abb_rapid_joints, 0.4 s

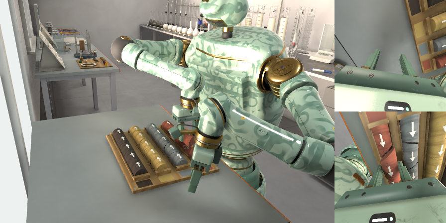R joints 114 3 -103 126 -117 89 17, 306 21 70, 0 0 -100, 98 -20 0, 41. L joints 64 56 -47 126 114 -120 -127, 465 238 82, 14 -14 -98, -73 -69 -1, 56. Torso joints 197. Base. Camera 875 671 526, -54 -75 -39, -81 58 2
T_ROB_R: MoveAbsJ [114.0,3.4,-103.2,125.7,-116.5,88.9,16.9], vmax, fine, tool0;
T_ROB_R: g_MoveTo 41.0;
T_ROB_L: MoveAbsJ [63.8,56.2,-46.5,126.1,114.3,-120.0,-127.3], vmax, fine, tool0;
T_ROB_L: g_MoveTo 56.0;
Set_torso [197.0];
Set_base [0.0,0.0,0.0];

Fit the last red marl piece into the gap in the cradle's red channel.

T_ROB_R: MoveAbsJ [112.9,3.2,-104.5,125.9,-118.0,88.2,18.3], vmax, fine, tool0;
T_ROB_R: g_MoveTo 32.9;
